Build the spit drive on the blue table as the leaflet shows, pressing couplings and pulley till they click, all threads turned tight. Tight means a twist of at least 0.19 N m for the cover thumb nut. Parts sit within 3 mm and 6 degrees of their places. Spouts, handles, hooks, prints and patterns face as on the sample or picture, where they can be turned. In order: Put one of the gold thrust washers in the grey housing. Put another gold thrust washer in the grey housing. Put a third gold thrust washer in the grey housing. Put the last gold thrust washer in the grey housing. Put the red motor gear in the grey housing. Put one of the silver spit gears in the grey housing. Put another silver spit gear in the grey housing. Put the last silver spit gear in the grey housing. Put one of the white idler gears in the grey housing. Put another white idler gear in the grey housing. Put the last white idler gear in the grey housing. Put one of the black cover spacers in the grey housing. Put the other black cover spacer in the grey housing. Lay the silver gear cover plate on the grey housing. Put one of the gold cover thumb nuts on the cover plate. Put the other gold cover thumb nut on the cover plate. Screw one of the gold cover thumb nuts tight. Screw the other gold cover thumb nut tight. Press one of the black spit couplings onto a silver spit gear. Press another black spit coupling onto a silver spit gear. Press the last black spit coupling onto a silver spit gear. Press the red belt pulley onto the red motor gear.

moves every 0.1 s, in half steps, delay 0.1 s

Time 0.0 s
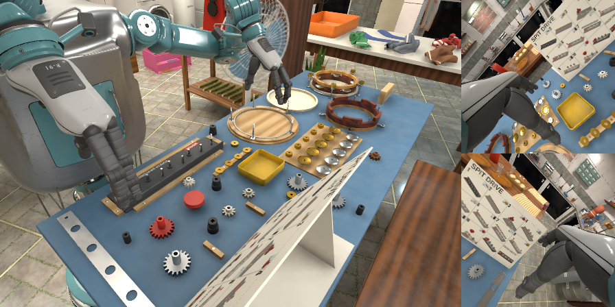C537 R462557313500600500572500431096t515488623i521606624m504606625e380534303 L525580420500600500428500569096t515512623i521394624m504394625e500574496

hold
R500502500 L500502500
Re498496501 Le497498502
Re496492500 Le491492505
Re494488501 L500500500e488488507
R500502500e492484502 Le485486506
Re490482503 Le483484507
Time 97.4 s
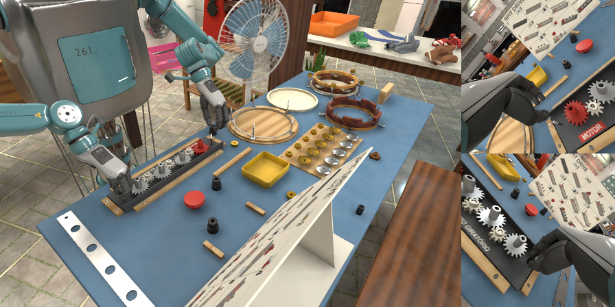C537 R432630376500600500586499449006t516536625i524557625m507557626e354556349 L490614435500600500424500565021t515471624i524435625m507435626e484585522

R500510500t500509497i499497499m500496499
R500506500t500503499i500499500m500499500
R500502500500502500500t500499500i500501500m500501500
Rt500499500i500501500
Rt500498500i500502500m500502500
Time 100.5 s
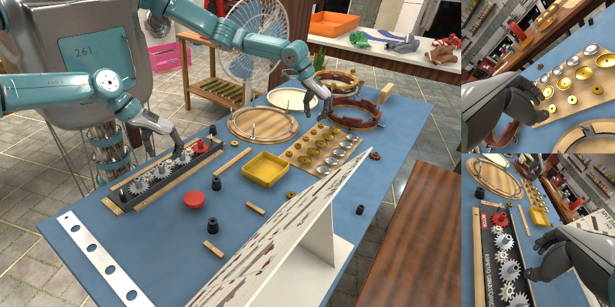C537 R457614397500600500600500499044t515517625i524576626m507576626e379547351 L578621459499600500410500543021t515471624i524435625m507435626e498568513

L497514499
R500500500500500500500
hold
hold
B501500499
B506502491
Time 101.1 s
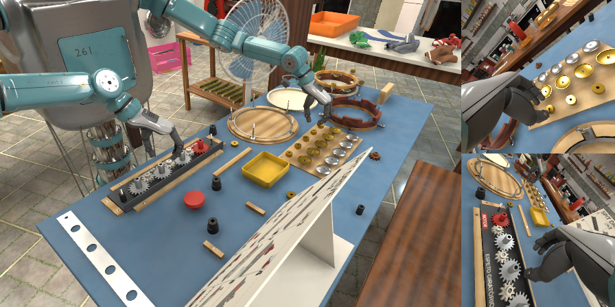C537 R457614397500600500600500499044t515517625i524576626m507576626e379547351 L578624459500600500410500543021t515471624i524435625m507435626e498568513

B515504476
B525507460
L504504495501500502500 B534509447
B539510438
B541510434
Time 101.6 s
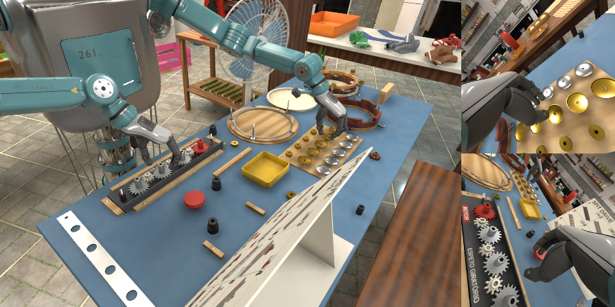C537 R457614382500600500599500485044t515517625i524576626m507576626e373547346 L585624426500600500417500555021t515471624i524435625m507435626e516568486

B541510436
B537509442
B530508451
B521506465
B511503481
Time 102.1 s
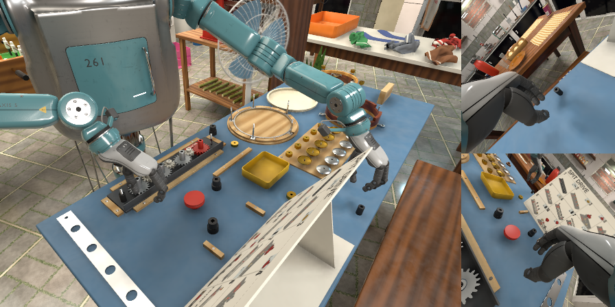C537 R453614358500600500593500464044t515517625i524576626m507576626e363547341 L588624372500600501431499572021t515471624i524435625m507435626e532568449

hold
hold
hold
hold
hold
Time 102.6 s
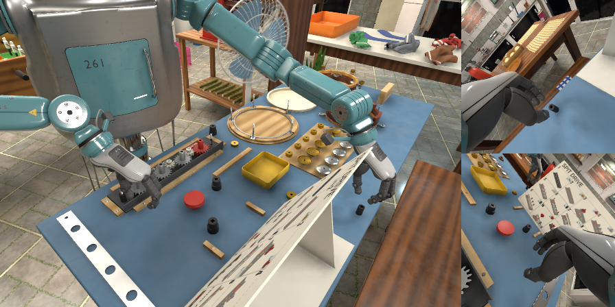C537 R452614356500600500593500462044t515517625i524576626m507576626e363547341 L587624368500600500432500573021t515471624i524435625m507435626e533568447

hold
hold
L498496497
L494494494
L493500492
L494510494
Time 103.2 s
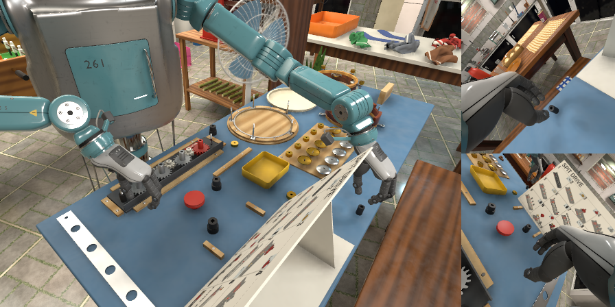C537 R452614356500600500593500462044t515517625i524576626m507576626e363547341 L586623367500600500432500573021t515471624i524435625m507435626e532568447

L496514498
L499514498
L500510500
L500506500
hold
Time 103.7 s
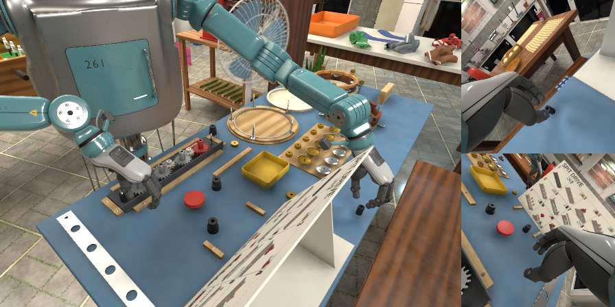C537 R452614356500600500593500462044t515517625i524576626m507576626e363547341 L586626367500600500432500573021t515471624i524435625m507435626e532569446

hold
hold
L500506500
L501514502
L500528500
L498536501t500497500i500502500m500503500
